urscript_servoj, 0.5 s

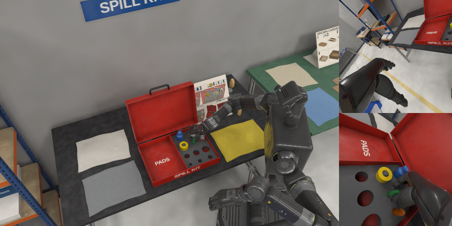R joints 49 35 -62 111 23 -94 73, 474 -147 69, -1 -2 -100, 97 -25 -1, 10, tips 15 33 124, 24 57 126, 6 58 126, -10 42 56, -22 42 51. L joints 69 117 -41 135 102 -69 27, 269 397 337, 0 0 -100, -100 0 0, 96, tips 15 12 123, 21 -106 124, 4 -106 125, -13 -107 122, -28 -104 102. Torso joints 330. Base. Camera 341 983 1484, 17 -68 -71, -98 -19 -5
servoj([0.8518, 0.6042, -1.0741, 1.9440, 0.3934, -1.6487, 1.2758]) # right
rq_move(229) # right
set_thumb([0.015, 0.033, 0.124]) # right
set_index([0.024, 0.057, 0.126]) # right
set_middle([0.006, 0.058, 0.126]) # right
set_ring([-0.010, 0.042, 0.056]) # right
set_little([-0.022, 0.042, 0.051]) # right
servoj([1.2095, 2.0432, -0.7147, 2.3569, 1.7862, -1.2127, 0.4644]) # left
rq_move(0) # left
set_thumb([0.015, 0.012, 0.123]) # left
set_index([0.021, -0.106, 0.124]) # left
set_middle([0.004, -0.106, 0.125]) # left
set_ring([-0.013, -0.107, 0.122]) # left
set_little([-0.028, -0.104, 0.102]) # left
set_torso([0.330])
set_base([0.000, 0.000, 0.0000])

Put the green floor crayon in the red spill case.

servoj([0.8377, 0.6029, -1.0790, 1.9341, 0.3789, -1.6324, 1.2786]) # right
rq_move(255) # right
set_thumb([0.017, 0.043, 0.121]) # right
set_index([0.023, 0.052, 0.124]) # right
set_middle([0.006, 0.055, 0.124]) # right
set_ring([-0.010, 0.043, 0.056]) # right
servoj([1.2083, 2.0421, -0.7136, 2.3566, 1.7856, -1.2136, 0.4652]) # left
set_base([0.000, 0.000, -0.0003])
